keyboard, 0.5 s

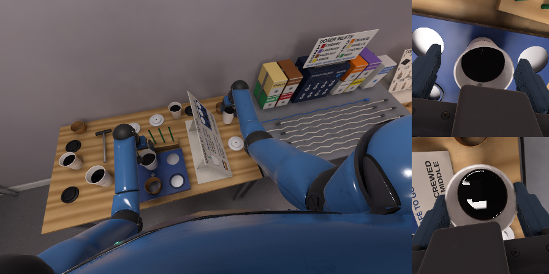R 133 796 645, -7 96 28, 97 0 25, 80. L -314 793 378, -4 99 16, 97 0 25, 94. Base. Head -14 60. Camera 954, 0 87 50, 100 0 0

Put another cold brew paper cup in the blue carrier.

R> a52 r104 s27 x2 L> a72 f10 w72 i3 j1
